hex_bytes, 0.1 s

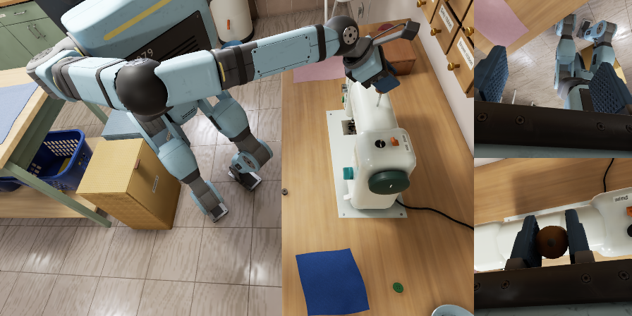R 248 497 508, 67 74 -9, -13 0 -99, 29. L 154 272 694, 0 100 0, -76 0 -64, 94. Camera 858, -18 81 56, 98 22 0

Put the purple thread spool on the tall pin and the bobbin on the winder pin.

7EA801818800800800FF0800800800800800800000
